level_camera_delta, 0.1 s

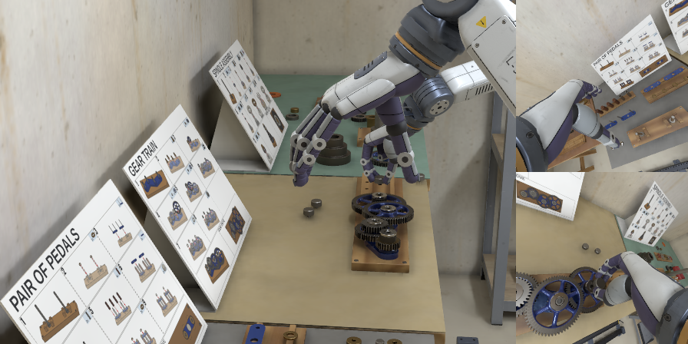R 249 617 1713, 0 100 0, -74 0 68, 16, tips 16 32 124, 24 63 125, 6 64 125, -10 43 56, -22 42 51. L 102 310 879, 0 100 0, 99 0 -13, 96, tips 15 12 123, 21 -106 124, 4 -106 125, -13 -107 122, -28 -104 102. Base. Camera 727, -1 33 94, 100 2 0

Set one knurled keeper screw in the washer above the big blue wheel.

R500518500500500500485t502515495i498492498m500492496r500500500l500500500 L500500500 B500500500
